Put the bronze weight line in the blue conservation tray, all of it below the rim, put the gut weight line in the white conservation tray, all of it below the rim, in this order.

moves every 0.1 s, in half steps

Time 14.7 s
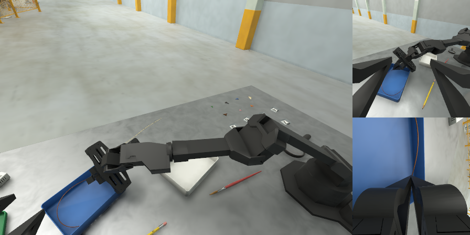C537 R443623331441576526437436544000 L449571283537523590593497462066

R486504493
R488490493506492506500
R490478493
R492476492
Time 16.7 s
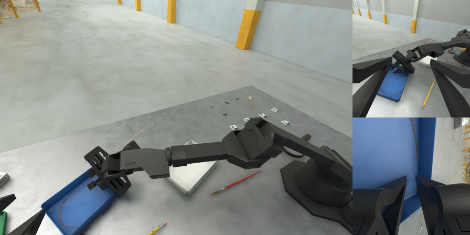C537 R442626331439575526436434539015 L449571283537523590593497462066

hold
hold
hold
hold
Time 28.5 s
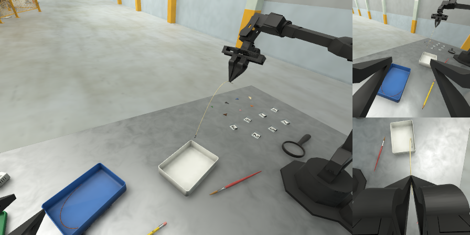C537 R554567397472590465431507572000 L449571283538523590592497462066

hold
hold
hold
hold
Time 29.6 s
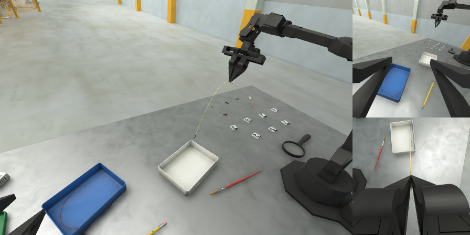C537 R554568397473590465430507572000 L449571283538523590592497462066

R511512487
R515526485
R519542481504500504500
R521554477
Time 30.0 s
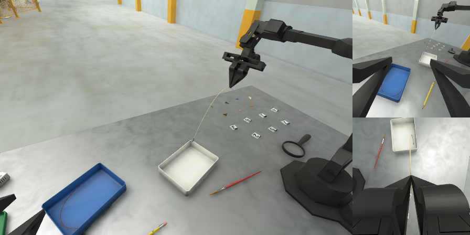C537 R555572395473589465430507571000 L449571283538523590592497462066

R516558471506500504500
R506558466508498502500
R484550457510496499500
R455542442512494497500
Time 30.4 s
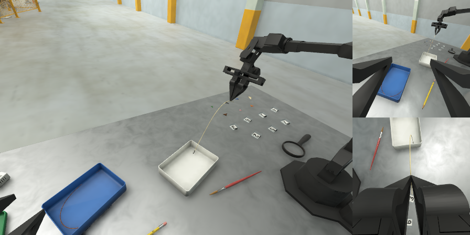C537 R557585390473590466430506571000 L449571283538523590592497462066

R426532430516492495500
R408524419518492493500
R399520411517490489500
R401522407517488485500
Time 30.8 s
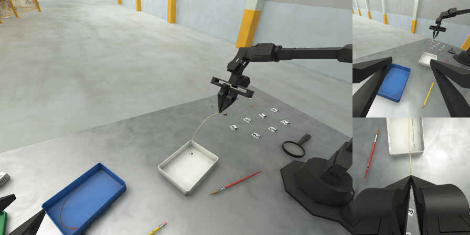C537 R547591381478593471429505570000 L449571283538523590592497462066

R407526407513488479500
R413522412511486477500
R430526420505488474500
R452532426498490470500
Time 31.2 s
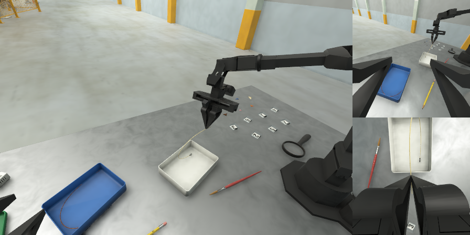C537 R533597365493596475426512566000 L449571283538523590592497462066

R476544433492492466500
R495552440486494465500
R503560446484494465500
R505564450482496467500
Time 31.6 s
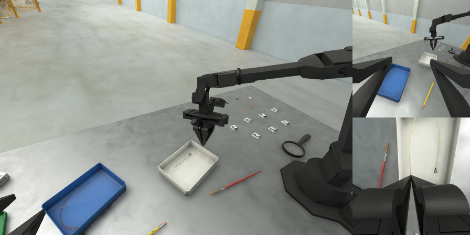C537 R531608353517593468428534561000 L449571283538523590592497462066

R502564460484496471500
R496558470487496477500
R491550482489496483500
R487538491493498488500
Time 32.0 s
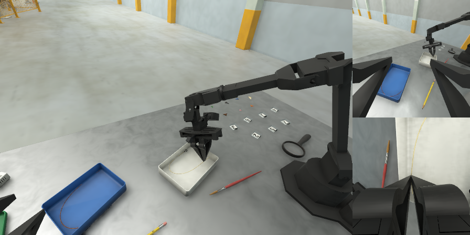C537 R533619348533586461434550555000 L449571283538523590592497462066

R486526495496498494500
R486512497498498498500
R486502497
hold
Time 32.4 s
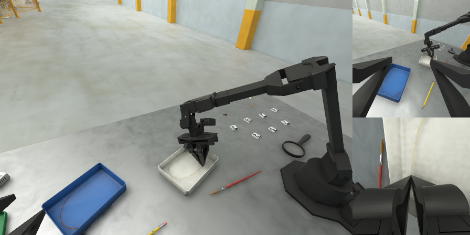C537 R533624348537584459436555554000 L449571283538523590592497462066

hold
R488488499500500504500
hold
hold
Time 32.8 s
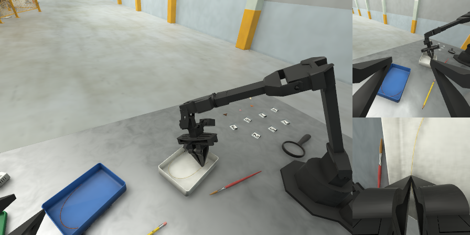C537 R533625347537583459436555554000 L449571283538523590592497462066

hold
hold
hold
hold
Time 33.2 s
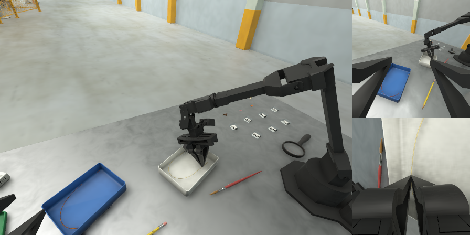C537 R532625347537583459436555554000 L449571283538523590592497462066

R488488499500500504515
hold
hold
hold
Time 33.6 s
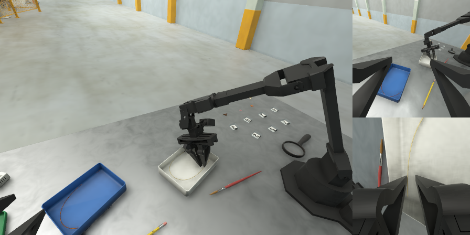C537 R532624347537583459436555554015 L449571283538523590592497462066

hold
hold
R488488501508512500500
R488486501514526493500
R488486501519538489500
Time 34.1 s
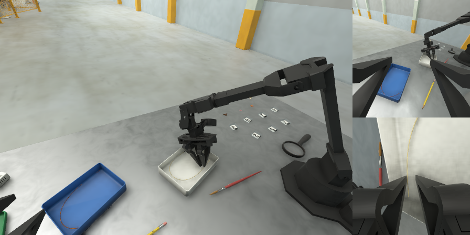C537 R532625347537583459443555561015 L449571283538523590592497462066

R490486501521540489500
R490484501522542491500
R492482498522540491500
R492478498522540491500
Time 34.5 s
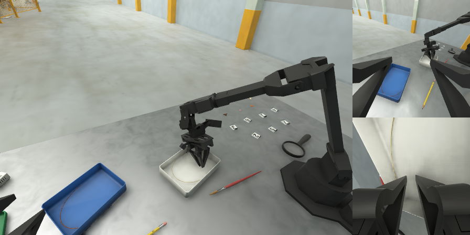C537 R532625347535585460465552578015 L449571283538523590592497462066

R492476498522538491500
R494476498516528495500
R494478498510516499500
R494478498
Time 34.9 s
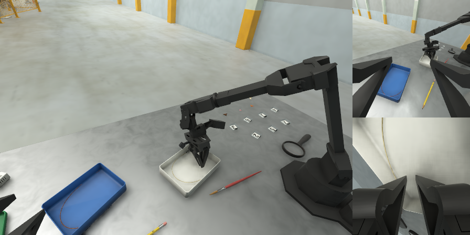C537 R532625348534585461481547586015 L449571283538523590592497462066

hold
R492476498
R490466499
R488450499502500506503
R482422499
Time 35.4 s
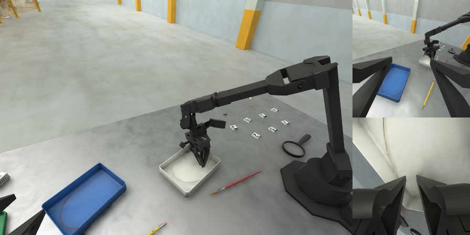C537 R532624347535585461482548586018 L449571283538523590592497462066

R474396499
R470378498505498512500
R476372495505498516503
R492382494507500526500
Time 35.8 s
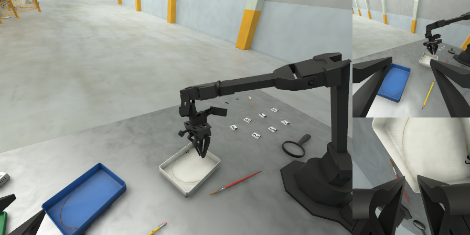C537 R530610347534586461481546586021 L449571283538523590592497462066

R510398493510502534500
R530416492512504543500
R548434491513506547500
R556444493513506551500
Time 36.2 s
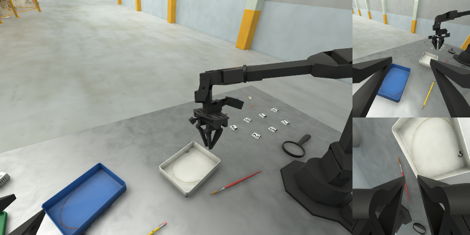C537 R535599346515593466474537589021 L449571283538523590592497462066

R560450493515508551500
R560452493515506553500
R560452491515506553500
R560454493513506553500
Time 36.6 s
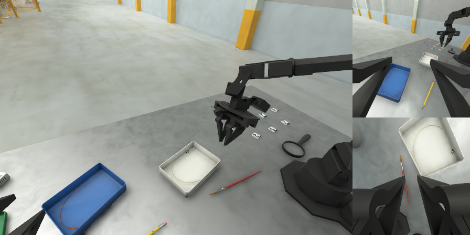C537 R543594344492596472469524592021 L449571283538523590592497462066

R558456495513508551500
R556456495513508549500
R554458495512508545500
R542464496510506538500
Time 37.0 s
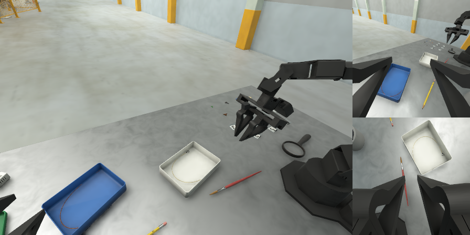C537 R553587343465591480467508594021 L449571283538523590592497462066

R530474496507504528500
R516482499505502518500
R508488500
hold
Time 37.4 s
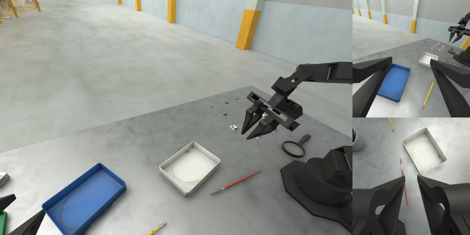C537 R556586343457589483468503595021 L449571283538523590592497462066

hold
hold
hold
hold
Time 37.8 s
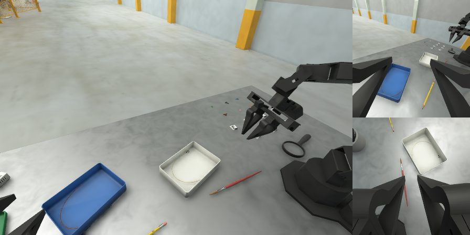C537 R556586342457589483468503595021 L449571283538523590592497462066

hold
hold
hold
